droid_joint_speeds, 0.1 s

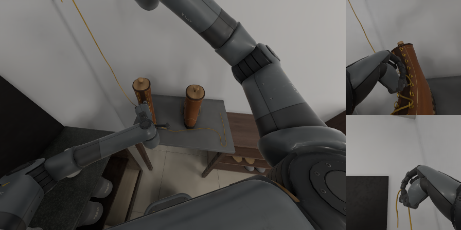R joints 86 43 -42 87 134 -13 -4, 602 134 676, -5 98 -18, 52 18 83, 0, tips 17 38 108, 24 51 109, 6 45 65, -13 42 58. L joints 46 36 -67 112 148 85 -78, 598 2 158, 78 -7 -62, -62 -25 -74, 0, tips 17 -39 108, 24 -50 109, 6 -44 65, -13 -42 58. Torso joints 634. Base. Camera 125 -21 630, 62 -17 -76, -27 -96 0

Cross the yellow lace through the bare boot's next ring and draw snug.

[0.15, 0.02, -0.03, -0.08, -0.01, -0.02, 0.12, 1.00, 0.000, 0.000, 0.000, 0.000, 0.000, 0.000, 0.000, 0.000, 0.000, 0.000, 0.000, 0.000, -0.04, 0.08, 0.00, -0.04, -0.02, -0.11, 0.07, 1.00, 0.000, 0.000, 0.000, 0.000, 0.000, 0.000, 0.000, 0.000, 0.000, 0.000, 0.000, 0.000, 0.000, 0.000, 0.000, 0.00]
